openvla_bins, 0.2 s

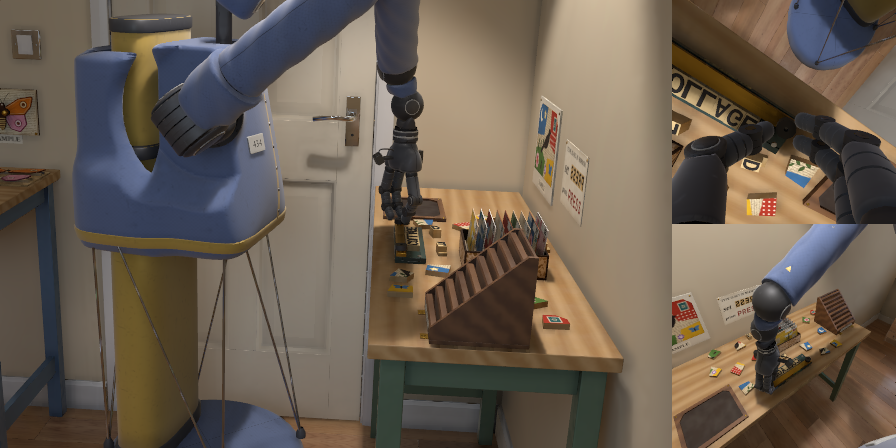R 157 -26 2037, -4 96 28, -45 -27 85, 24, tips 0 -24 176, 15 22 178, -15 23 178. Base. Camera 1414, 3 -96 -28

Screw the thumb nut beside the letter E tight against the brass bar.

128 128 128 131 57 107 42 128 128 128 128 128 128 128 128 128 128 128 128
